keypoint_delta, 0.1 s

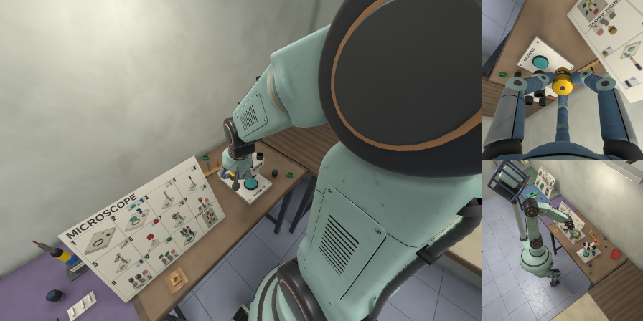R -24 496 422, -11 95 29, -84 -25 48, 28, tips 0 -22 146, 19 11 146, -19 11 146. Base. Camera 1543, 0 72 70, 100 0 0

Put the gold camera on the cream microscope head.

R514483550499498498525508488t500510496i488493494m513492494
